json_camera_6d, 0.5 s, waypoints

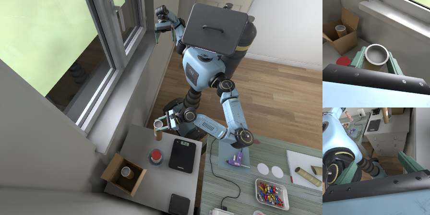R 30 -502 1094, 14 99 7, -99 13 4, 110. L -22 107 875, -88 33 33, -13 -85 52, 52. Camera 1094, 1 -52 -85
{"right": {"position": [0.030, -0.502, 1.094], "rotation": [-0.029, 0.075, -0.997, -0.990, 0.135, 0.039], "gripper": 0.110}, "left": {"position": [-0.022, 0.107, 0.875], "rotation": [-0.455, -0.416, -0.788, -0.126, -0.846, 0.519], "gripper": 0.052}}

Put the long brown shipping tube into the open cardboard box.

{"right": {"position": [0.030, -0.502, 1.094], "rotation": [-0.029, 0.076, -0.997, -0.990, 0.135, 0.039], "gripper": 0.110}, "left": {"position": [-0.088, 0.158, 0.719], "rotation": [-0.402, -0.285, -0.870, -0.451, -0.766, 0.458], "gripper": 0.042}}
